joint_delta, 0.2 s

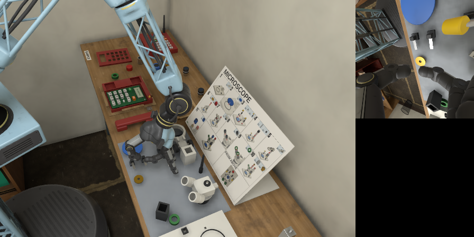R joints 22 41 -20 117 5 50 -8, 390 -318 85, -43 16 -89, 70 -57 -44, 14, tips 0 -20 158, 30 124 157, 0 17 160, -30 123 158. Torso joints 492. Base. Camera 21 -802 933, 51 46 -72, 70 -71 5

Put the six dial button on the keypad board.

R501506502496502497500500t500500500i500500500m500499500r500502498 B500500500
